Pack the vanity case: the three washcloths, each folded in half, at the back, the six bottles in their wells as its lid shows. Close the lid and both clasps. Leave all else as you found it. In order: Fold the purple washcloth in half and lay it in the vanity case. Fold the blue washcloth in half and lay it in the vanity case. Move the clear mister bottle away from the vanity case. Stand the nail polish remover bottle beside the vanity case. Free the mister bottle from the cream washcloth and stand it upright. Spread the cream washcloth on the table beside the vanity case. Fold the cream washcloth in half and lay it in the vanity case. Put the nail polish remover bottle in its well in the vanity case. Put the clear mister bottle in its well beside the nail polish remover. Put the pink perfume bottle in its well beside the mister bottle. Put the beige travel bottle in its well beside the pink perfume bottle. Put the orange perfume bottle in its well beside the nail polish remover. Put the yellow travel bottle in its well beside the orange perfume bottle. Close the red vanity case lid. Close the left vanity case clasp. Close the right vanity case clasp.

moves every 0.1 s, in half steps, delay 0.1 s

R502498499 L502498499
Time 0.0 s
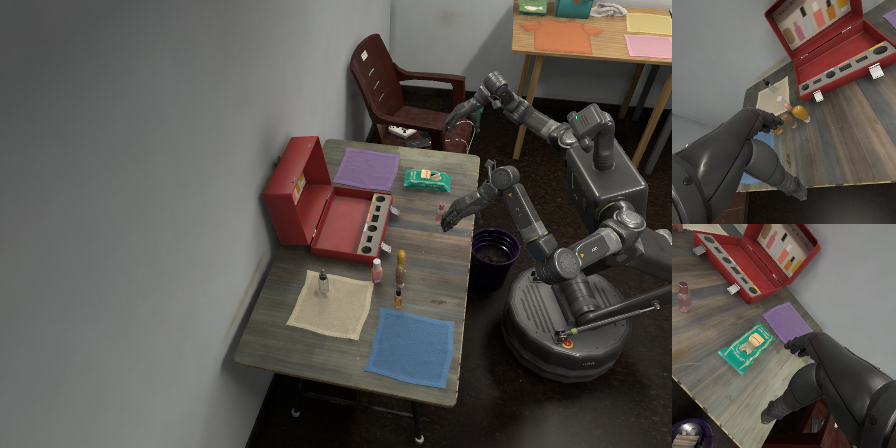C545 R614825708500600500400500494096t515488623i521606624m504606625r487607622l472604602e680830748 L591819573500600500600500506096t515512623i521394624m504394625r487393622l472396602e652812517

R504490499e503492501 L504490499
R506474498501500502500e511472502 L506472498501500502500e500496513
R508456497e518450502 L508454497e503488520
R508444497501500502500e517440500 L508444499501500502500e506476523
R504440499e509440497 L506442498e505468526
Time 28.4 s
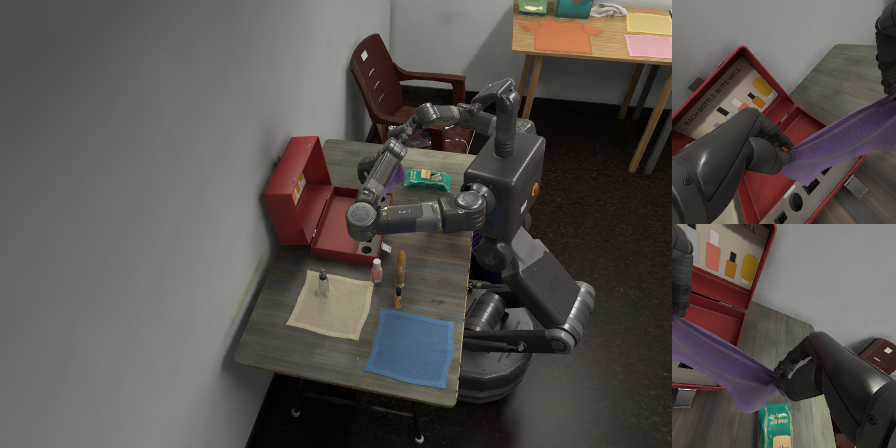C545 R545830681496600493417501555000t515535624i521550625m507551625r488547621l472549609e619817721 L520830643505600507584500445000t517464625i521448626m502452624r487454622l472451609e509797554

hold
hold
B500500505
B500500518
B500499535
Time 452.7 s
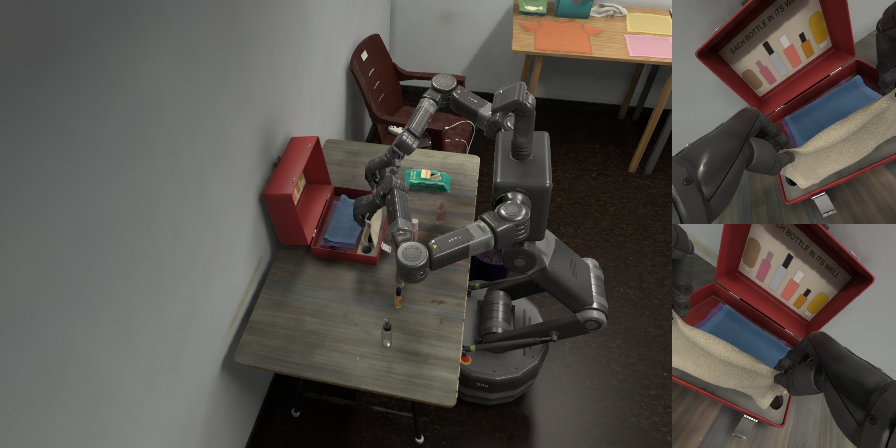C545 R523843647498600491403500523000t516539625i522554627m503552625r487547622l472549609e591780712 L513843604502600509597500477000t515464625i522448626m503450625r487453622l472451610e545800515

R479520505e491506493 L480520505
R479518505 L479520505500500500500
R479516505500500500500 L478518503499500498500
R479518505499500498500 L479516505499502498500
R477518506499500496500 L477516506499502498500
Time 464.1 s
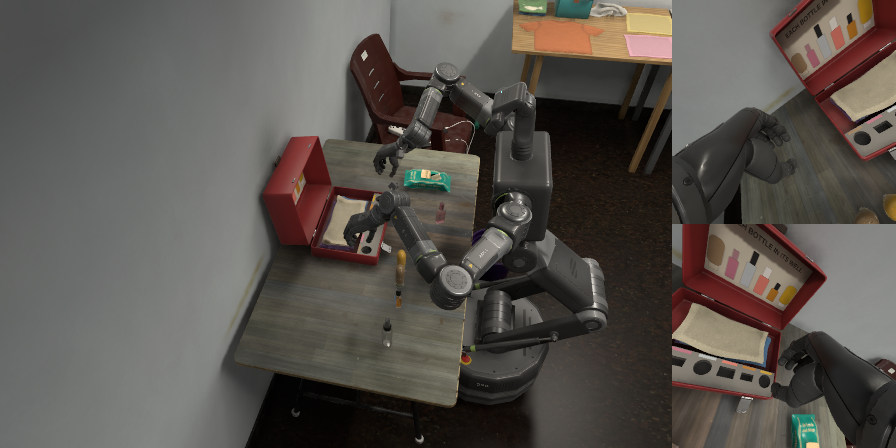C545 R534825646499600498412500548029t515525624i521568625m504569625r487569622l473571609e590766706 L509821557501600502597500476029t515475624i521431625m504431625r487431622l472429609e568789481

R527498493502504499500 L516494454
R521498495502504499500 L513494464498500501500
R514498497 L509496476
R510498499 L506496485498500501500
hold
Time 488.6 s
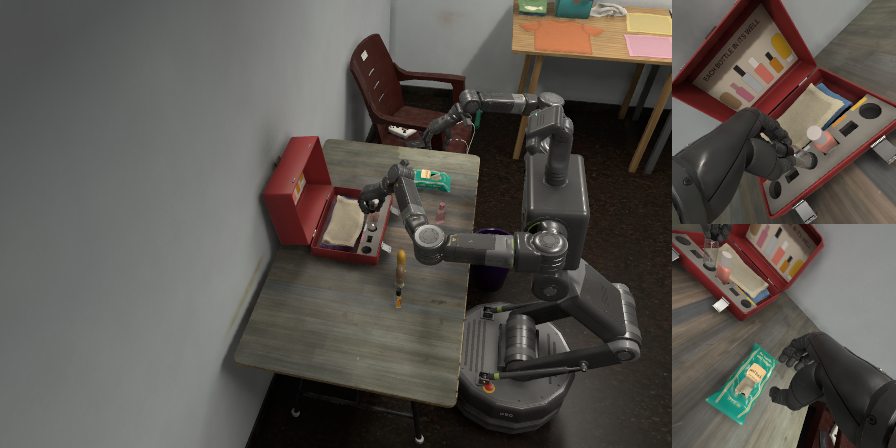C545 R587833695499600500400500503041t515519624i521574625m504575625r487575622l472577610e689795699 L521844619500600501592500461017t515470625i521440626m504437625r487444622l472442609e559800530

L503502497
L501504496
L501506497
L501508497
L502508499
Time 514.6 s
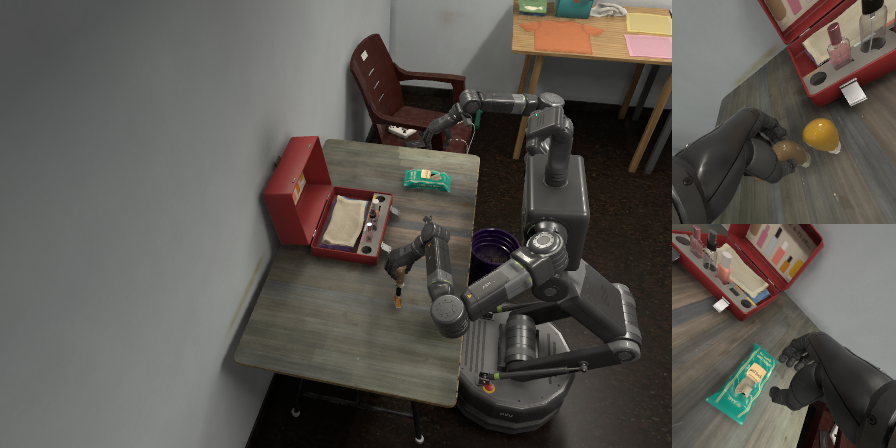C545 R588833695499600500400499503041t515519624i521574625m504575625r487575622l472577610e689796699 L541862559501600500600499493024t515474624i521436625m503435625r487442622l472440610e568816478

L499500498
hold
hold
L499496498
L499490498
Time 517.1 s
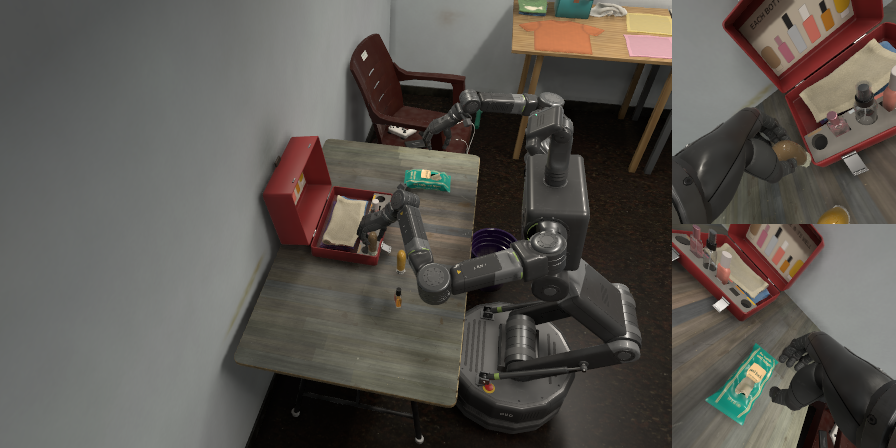C545 R587833695500600500400500503041t515519624i521574625m504575625r487575622l472577610e689795699 L517843583500600500598500480024t515474624i521436625m503435625r487442622l472440610e558805501

L482502545502504499500
L483506538503504501500
L489514523
L497520510
L500518500
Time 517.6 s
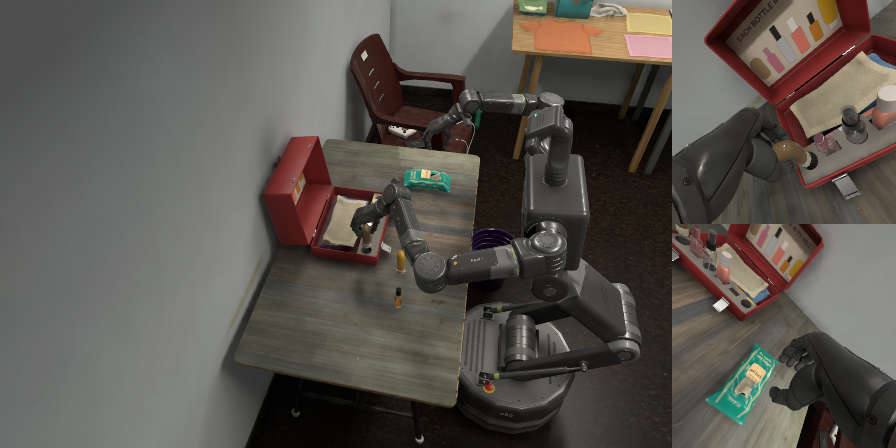C545 R587833695499600500400499503041t515519624i521574625m504575625r487575622l472577610e689795699 L513845592500600501597500477024t515474624i521436625m503435625r487442622l472440610e558806508

L501512497
hold
hold
hold
hold
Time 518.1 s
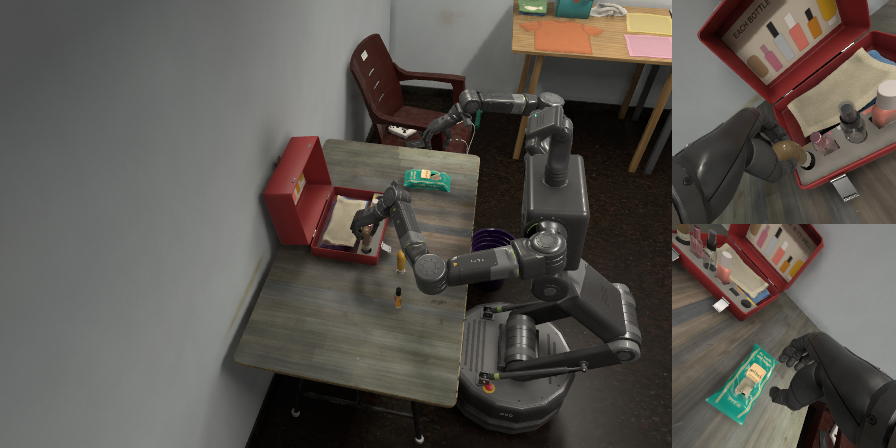C545 R587833695499600500400499503041t515519624i521574625m504575625r487575622l472577610e689795699 L513848592500600501597500477024t515474624i521436625m503435625r487442622l472440610e558808509

hold
L501496497
hold
hold
L501498497
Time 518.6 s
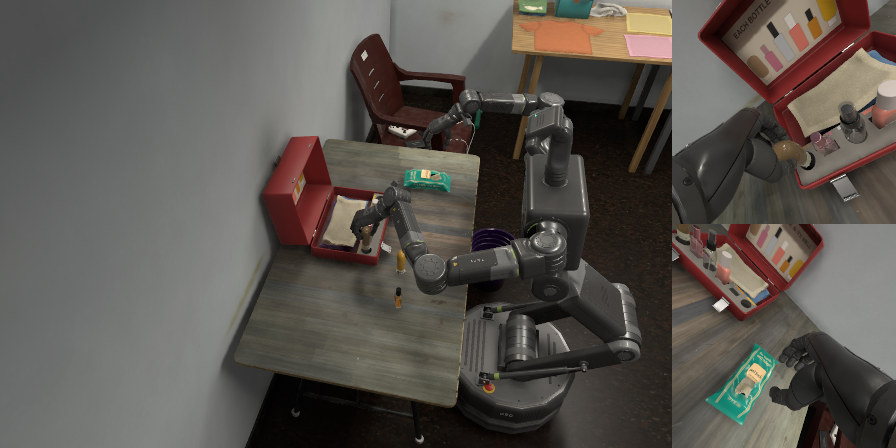C545 R587833695499600500400500503041t515519624i521574625m504575625r487575622l472577610e689795699 L513848592500600501597501477024t515474624i521436625m503435625r487442622l472440610e558808509

L503504497498500501500
L503508497
L501510497
L501508497
L501508497
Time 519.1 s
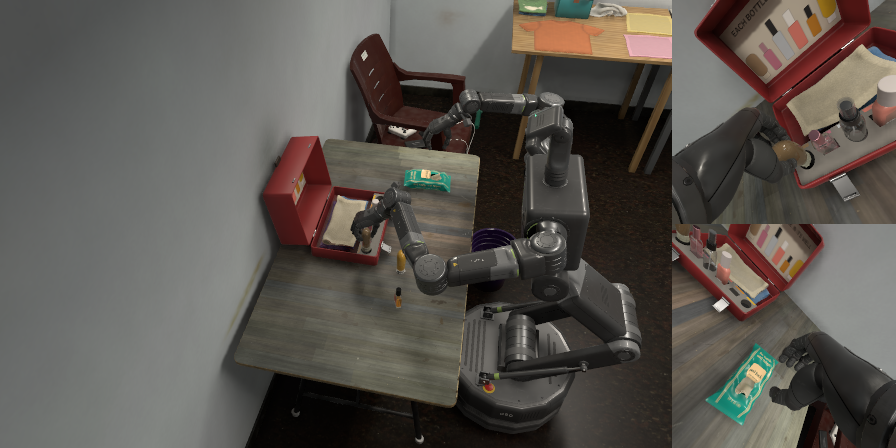C545 R587833695499600500400500503041t515519624i521574625m504575625r487575622l472577610e689795699 L513850592500600500597500477024t515474624i521436625m503435625r487442622l472440610e558809509

L501508497
L501508497
L501508497
L501506497
L501506497
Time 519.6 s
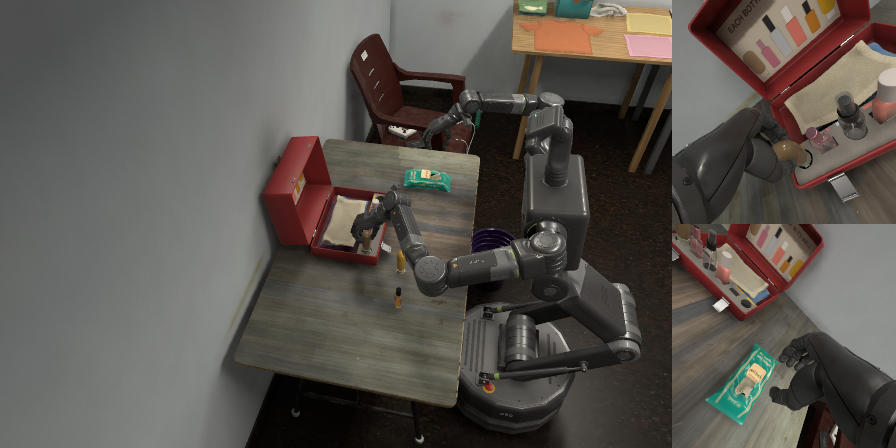C545 R587833695499600500400500503041t515519624i521574625m504575625r487575622l472577610e689795699 L513853592500600500597500477024t515474624i521436625m503435625r487442622l472440610e558810509

L501508497
L501508497
L501508497
L502506499
L502506499
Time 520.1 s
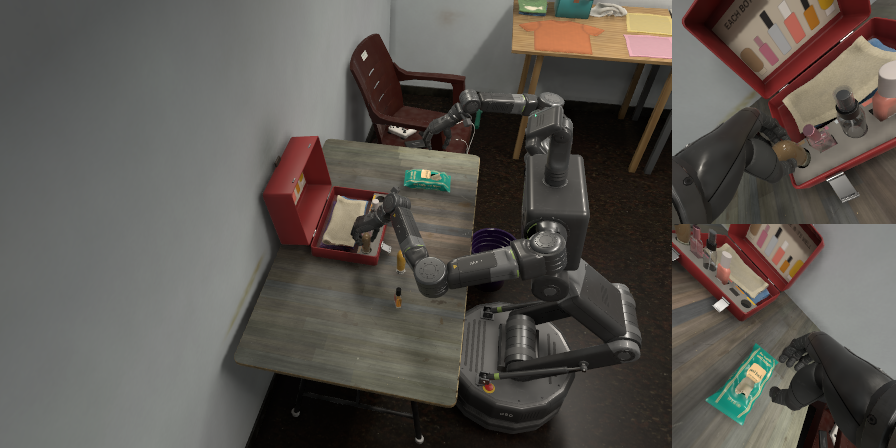C545 R587833695499600500400500503041t515519624i521574625m504575625r487575622l472577610e689795699 L513855592500600500597500477024t515474624i521436625m503435625r487442622l472440610e559812509

L502506499
L501506497
L501498497
hold
hold
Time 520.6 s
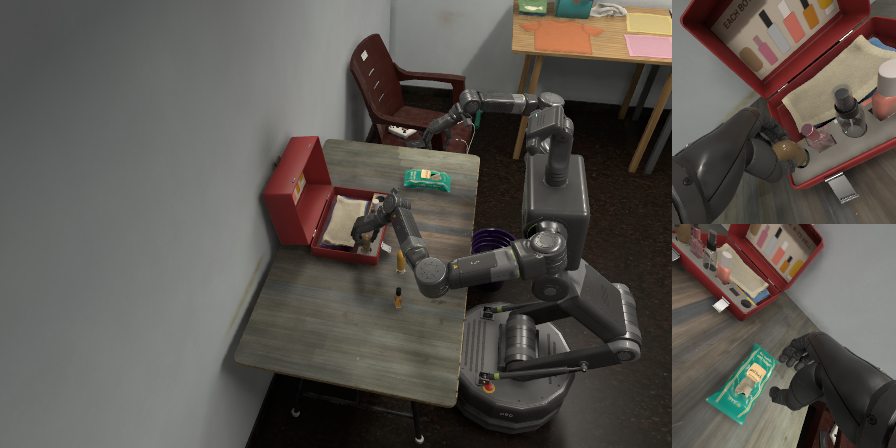C545 R587833695499600500400500503041t515519624i521574625m504575625r487575622l472577610e689795699 L513856592499600500597501477024t515474624i521436625m503435625r487442622l472440610e559812509

hold
hold
L501498497t500486496m501506498
Lt500488497i500507498m501505498
Lt500496499i500503499m500502499
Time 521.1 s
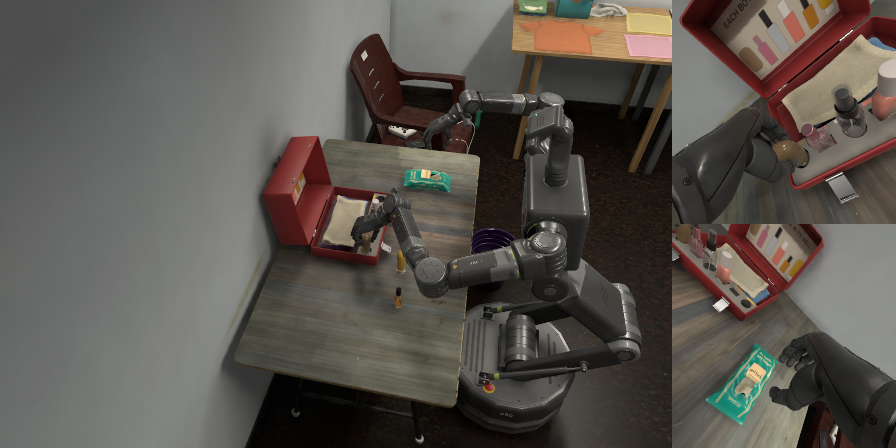C545 R587833695500600500400500503041t515519624i521574625m504575625r487575622l472577610e689795699 L513856592500600500597500477024t515474624i521436625m504435625r487442622l472440610e559812509

Lt500501500i500499500m499500500
Lt500501500m499499500r500498500l500498500
Lt500501500i500498500m500498500r500497500l500497500
Lt500502500i500497500m500497500r500497500l500497500
Lt500505500i500494500m500494500r500494500l500494500
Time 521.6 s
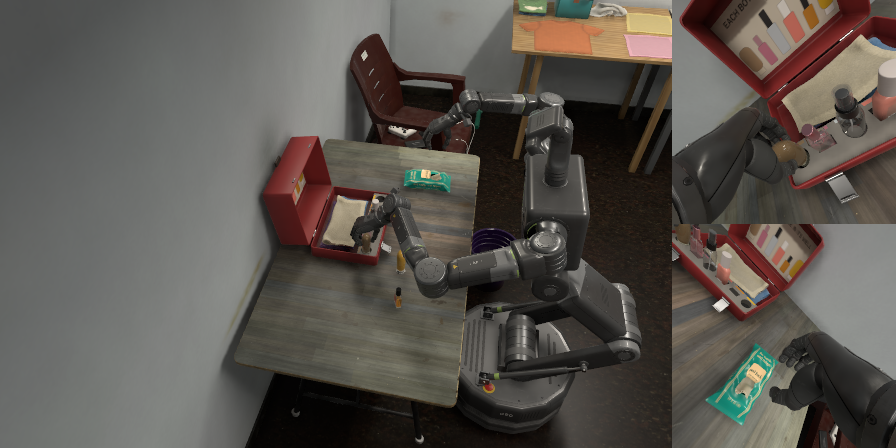C545 R587833695499600500400499503041t515519624i521574625m504575625r487575622l472577610e689795699 L513856592500600500597500477029t515477624i521433626m503433625r487440622l472438610e559812509

Lt500509500i500490500m500490500r500484500l500486500
Lt500511500i500487500m501487500r500479500l500485500
Lt500507500l501487499
Ll500491499
Ll500494500
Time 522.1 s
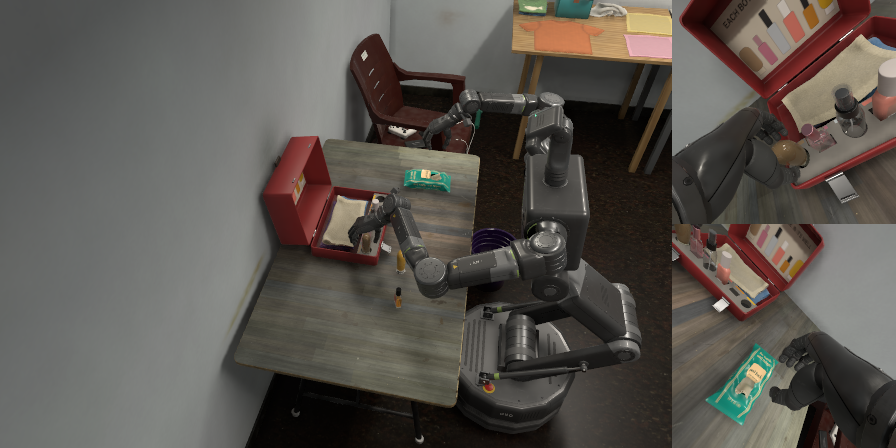C545 R587833695499600500400499503041t515519624i521574625m504575625r487575622l472577610e689795699 L513856592500600500597500477054t515488624i521419626m504419625r487418622l473420609e559812509

hold
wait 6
R499496490 L501494497
R495496480 L501490497
R488496466 L501480497
R482496449500498500500 L501472497
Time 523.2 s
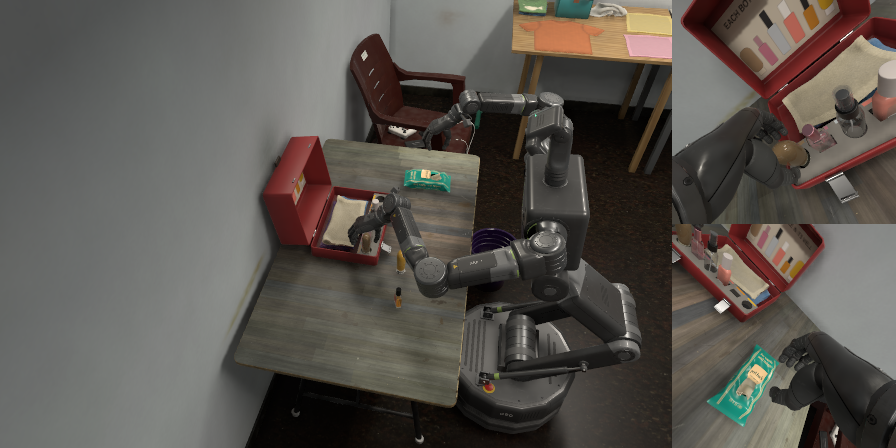C545 R587833692500600500400500503041t515519624i521574625m504575625r487575622l472577610e688795699 L513855592500600500597500477055t515488624i521418626m504418625r487417622l472415609e559811509

R475496428 L501462497
R470496413500498500500 L501454497
R465496404502496499500 L501448497
R465496406 L501450497
R478496438500498500500 L502466499
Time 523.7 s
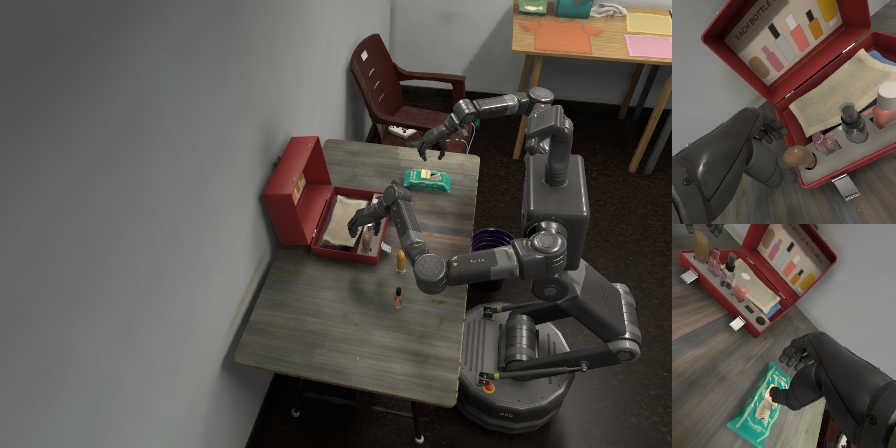C545 R580833674500600500400500501041t515519624i521574625m504575625r487575622l472577610e677790702 L513845592499600500597501477055t515488624i521418626m504418625r487417622l472415609e558807509

L502484499
R503498497
hold
R501498497t500498500i500503500m500502500r500502500l500503500
R499496490t500496500i500504500m500504500r500504500l500505500 L500498494
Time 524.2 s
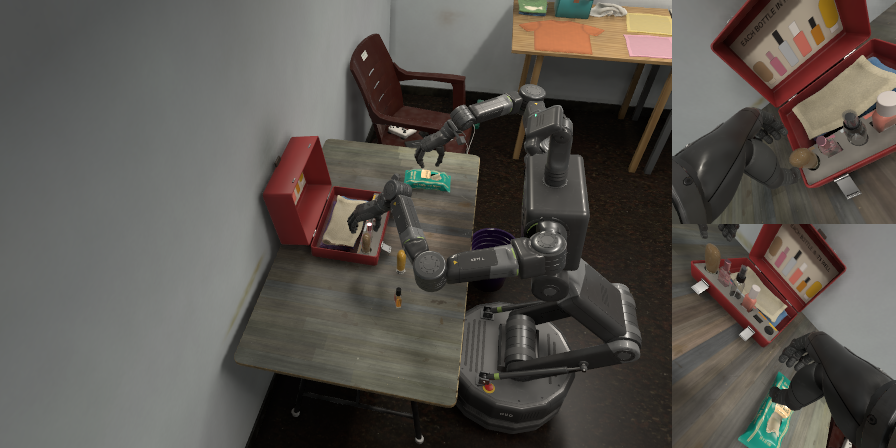C545 R577833667500600500400500500041t515519624i521574625m504575625r487575622l472577610e672788702 L514841592499600500597501477055t515488624i521418626m504418625r487417622l472415609e557805510

R496498482 L500496487
R491500467500498500500 L499494479
R487500450 L498492471500498500500
R480500431500498500500e441474499 L496488459e502490468
R476502419500498500500e427468496 L496486453499498498500e501488461
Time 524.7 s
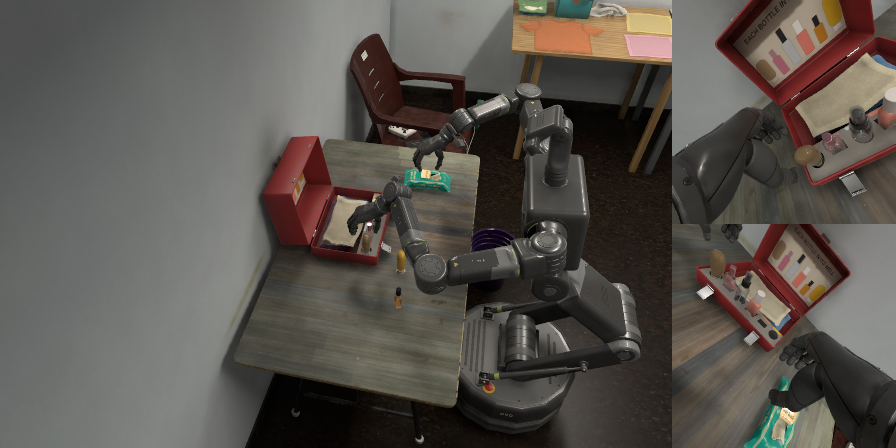C545 R574833659500600500400500499048t515515624i521578625m504579625r487579621l472582610e663785702 L513840587499600500598501478055t515488624i521418626m504418625r487417622l472415609e558805504

R472502408501496502500 L494484447
R472504406 L496486444500498500500
R471504404500496500500 L495484443500496500500
R472504402 L495486443500496500500
R473502404500496500500e400476461 L496484444
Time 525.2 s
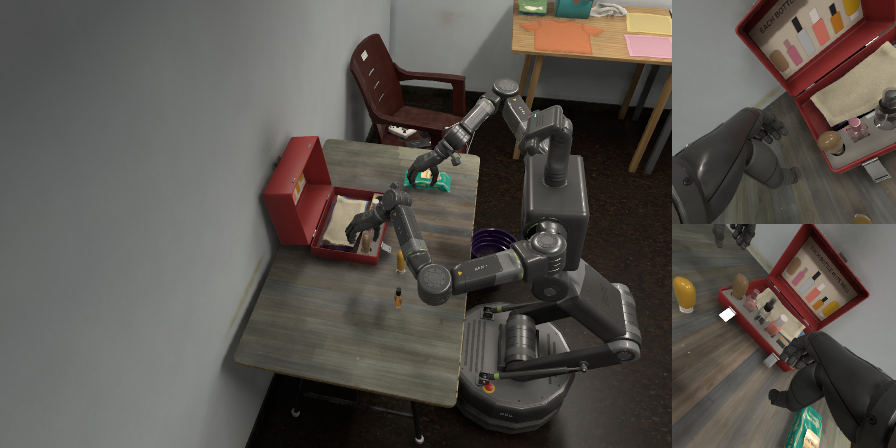C545 R567834637500600500400500496048t515515624i521578625m504579625r487579621l472582610e642779699 L511837575500600500598500480055t515488624i521418626m504418625r487417622l472415609e559804495

R473502404e401476452 L496484444500498500500
R471502404500496500500e401482441 L496484444500496500500
R471504404e407492439 L496486444
R470504402499496503500e413492433 L496484444500498500500
R472504406 L496484444500498500500
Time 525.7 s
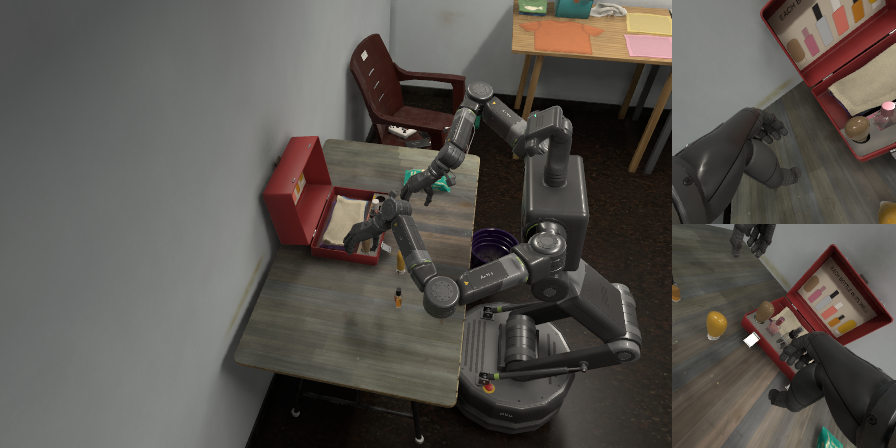C545 R559836611501600500400501493048t515515624i521578625m504579625r487579621l472582610e616775685 L510833560500600500598500483055t515488624i521418626m504418625r487417622l472415609e562802483

R474502407501496502500 L496484444500496500500
R474506407500496500500 L495488443
R474504412e441502421 L493486432499496498500
R477504417498498501500e451500426 L493488418499494498500
R481502422501496502500e459500430 L491488408500492500500e535488441
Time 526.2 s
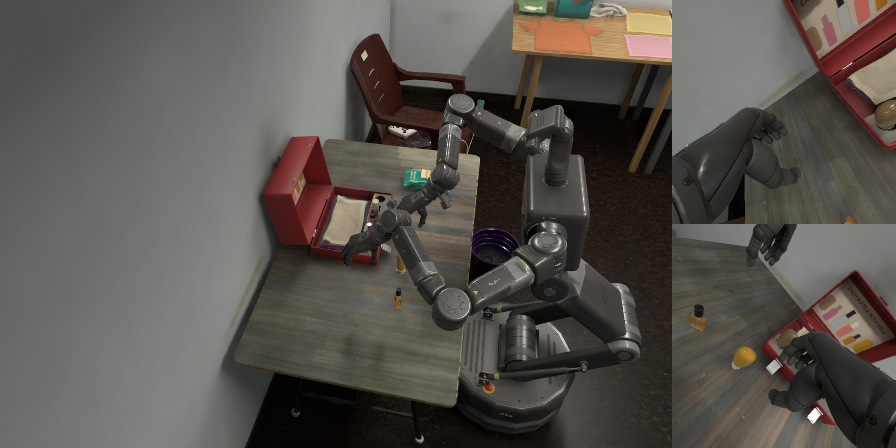C545 R551838584500600500400500490048t515515624i521578625m504579625r487579621l472582610e594774660 L508830542501600500599499486055t515488624i521418626m504418625r487417622l472415609e569801469

R483502426501496502500e465502430 L491488406501492502500
R483502426498496501500 L490488404500492500500
R483504426 L490490404500492500500
R483504426500498500500 L490492404500492500500
R483504426501496502500 L489490402498492501500
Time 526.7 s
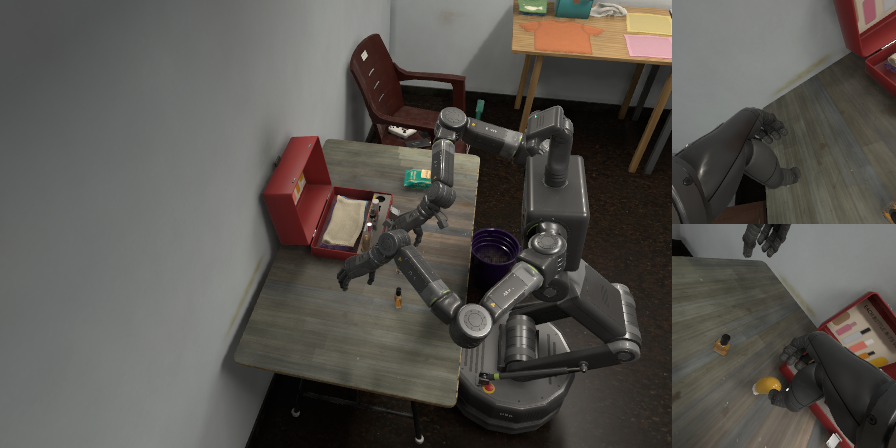C545 R546839566500600500401500487048t515515624i521578625m504579625r487579621l472582610e587775646 L505828518500600500600500492055t515488624i521418626m504418625r487417622l472415609e578798457

R482502424 L489490402498492501500
R480502424498496501500e483532427 L490488404500492500500
R481504428498496501500e486554435 L491490406500492500500
R483510434e490566440 L491490412500494500500
R489528449e494568447 L493492432500496500500
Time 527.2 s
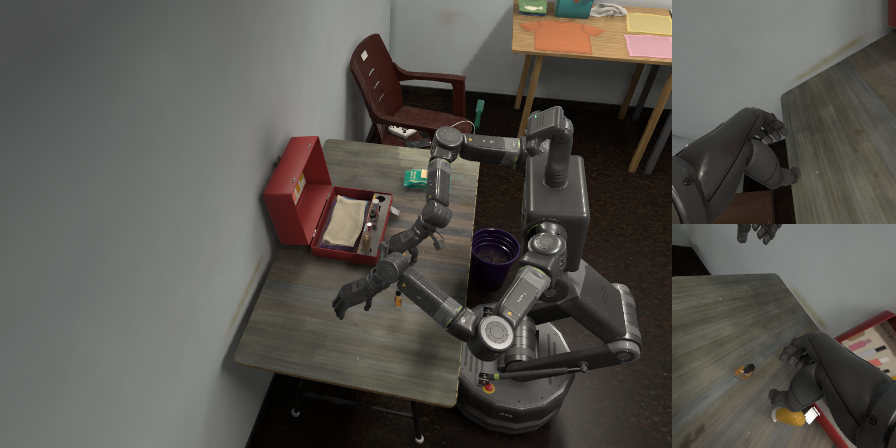C545 R540840545500600500401500484049t515515624i521578625m504579625r487579621l472582610e582783627 L501826492500600500600500500055t515488624i521418626m504418625r487417622l472415609e588797447

R493546467501498502500e500568462 L498492456498496501500
R499556485e504566480 L500494481
R501552497e505552490
R503540501e505538496 L503498501500500500500
R503524501498500501500e503528497
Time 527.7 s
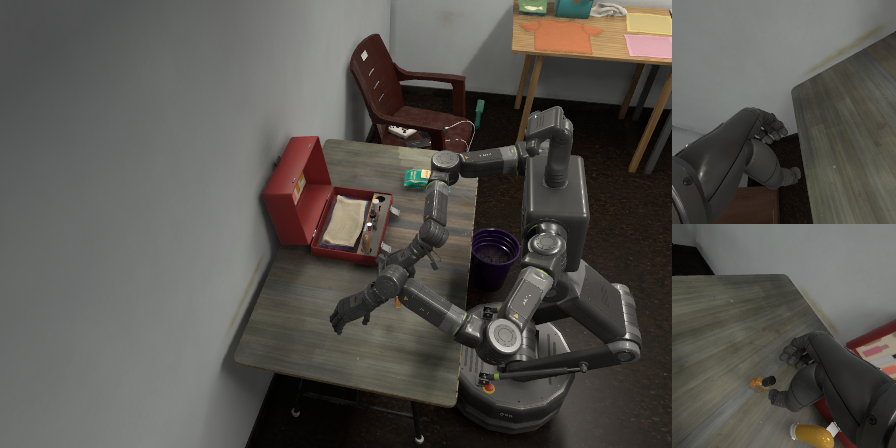C545 R538852537500600501401500483049t515515624i521578625m504579625r487579621l472582610e582800619 L500825481500600500600500502055t515488624i521418626m504418625r487417622l472415609e591796445

R503510501e501518497
R503502501
hold
hold
hold
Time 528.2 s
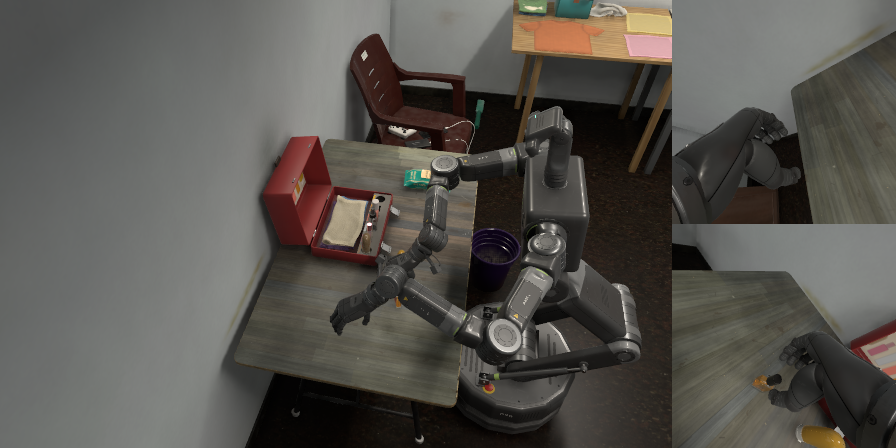C545 R538856537500600500401500483049t515515624i521578625m504579625r487579621l472582610e583804619 L500825481500600500600500502055t515488624i521418626m504418625r487417622l472415609e592796445

hold
R503496503 L504496505
hold
R503496503
R503498503
hold
Rt500503500i500498500m500499500r500498500
R503500501i499499500m499500500r500496500l500496500
R503504501t500507499i499497500m500499500
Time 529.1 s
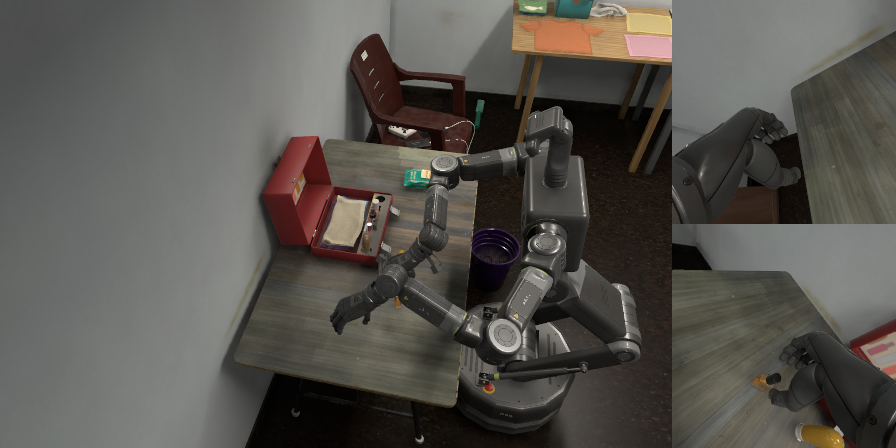C545 R539856537500600500401500483046t515517624i521577625m504579625r487577622l472581610e583804619 L500825482500600500600500502055t515488624i521418626m504418625r487417622l472415609e591796445

R503510501t500502500m500496500l500499500
R503516501t500503500i500498500m500499500l500499500
R503526501t500499500m500499500l500500499e504522494
R503532501t500499500m500499500l500499500e508540493
R503534501m500498500e510540492
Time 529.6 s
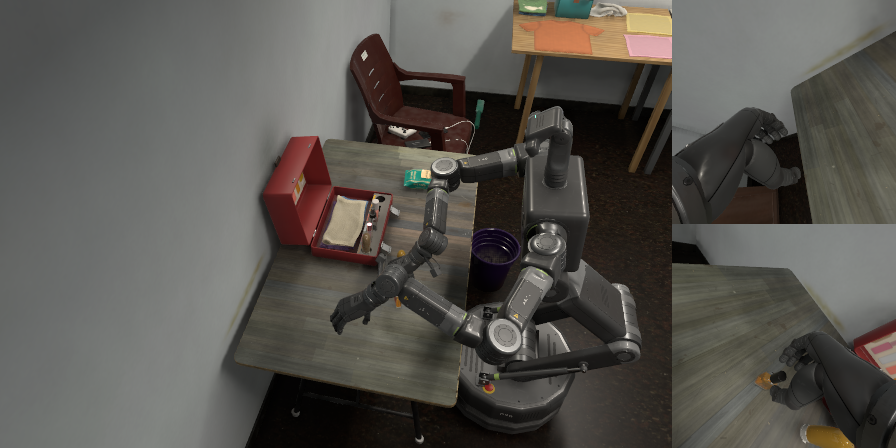C545 R539861537500600500401500483040t515520624i521575625m504577625r487575622l472578609e583806619 L500825482500600500600500502055t515488624i521418626m504418625r487417622l472415609e591796445

R503534501l500499500
R503530501
R503526501500502500500e506526494
R501516502e508528493
R501508502e508524493
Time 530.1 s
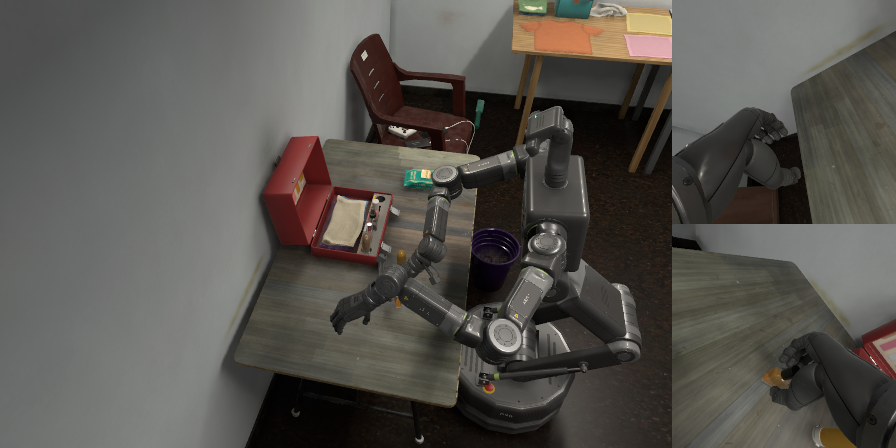C545 R539870537500600500401500484040t515519624i521575625m504575625r487575622l472577609e586816618 L500825482500600500600500502055t515488624i521418626m504418625r487417622l472415609e591796445

R501502502e505512496
hold
R503498501
hold
Rt500501500i500499500m500499500r500498500l500498500
Rt500504500i500495500m500495500r500495500l500495500
Rr500495500l500495500
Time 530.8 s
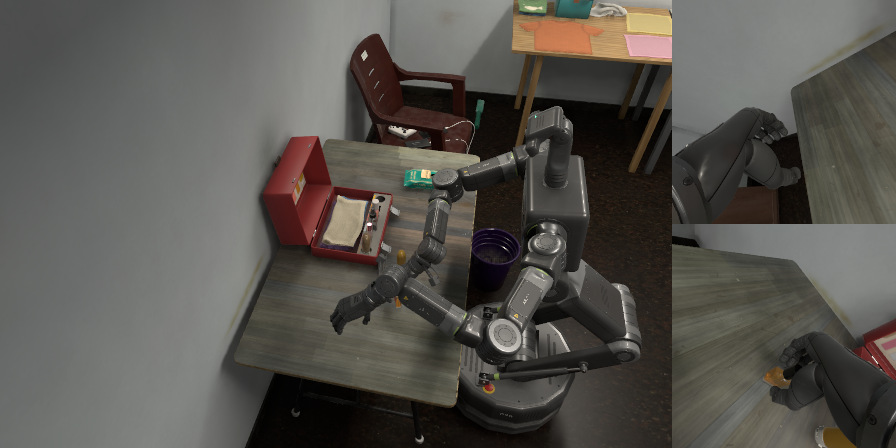C545 R539871537500600500401500484040t515520624i521574625m504574625r487575622l472577609e586818618 L500825482500600500600500502055t515488624i521418626m504418625r487417622l472415609e591796445

Rt500504500i500495500m500495500r500495500l500495500
Rt500503500i500495500m500495500r500495500l500495500
Rt500503500i500495500m500495500r500495500l500495500
Rt500504500i500495500m500495500r500495500l500495500
Rt500504500i500495500m500495500r500495500l500495500
